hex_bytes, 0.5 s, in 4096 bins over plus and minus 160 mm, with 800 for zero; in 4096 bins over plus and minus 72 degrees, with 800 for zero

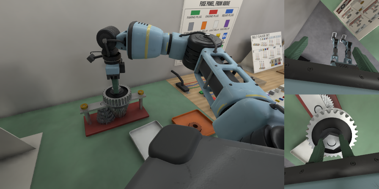R -114 318 492, 0 100 0, -12 0 99, 35. L -417 100 -105, 0 100 0, 59 0 81, 110. Base. Head -54 36. Camera 498, 0 58 81, 100 0 0

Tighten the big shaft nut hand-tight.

8028018047FA8027FE8B5800800800800800800000800800800800800
